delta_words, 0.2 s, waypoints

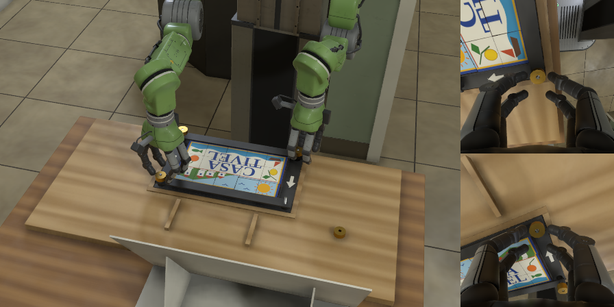R -145 950 1011, 0 100 0, -82 0 57, 32, tips 19 -24 147, 18 24 147, -18 23 147, -18 -23 146. L 187 949 1079, 0 100 0, 44 0 90, 31, tips 19 24 146, 18 -24 147, -18 -23 146, -18 23 146. Base. Camera 1004, 0 66 75, 100 -1 0

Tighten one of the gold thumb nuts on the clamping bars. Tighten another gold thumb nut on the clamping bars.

R right 0 cw 1 close 12t500506500i500494500m500495500r500505500 L up 1 cw 1 close 11t500491500i500505500m500505500r500495500 B500500500
